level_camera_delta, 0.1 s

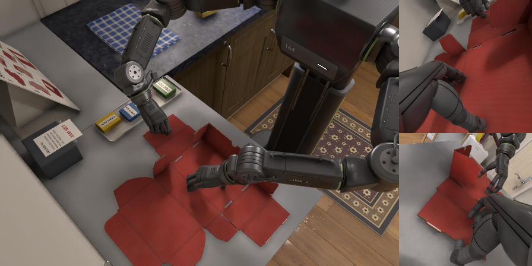R -102 834 594, 8 99 -9, 66 -12 -74, 26, tips 14 12 91, 13 65 91, 5 37 63, -8 34 55, -18 33 50. L 42 827 403, -2 100 0, 98 2 -21, 77, tips 13 4 104, 17 -85 105, 3 -85 105, -10 -86 102, -24 -85 87. Base. Camera 841, 2 82 57, 100 -2 0

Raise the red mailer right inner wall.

R502492497500500500499t500501500i500500500m500501499r500500500l500500500 L502511500500501498498t497498500i500500500m502500501r500500500l500499500
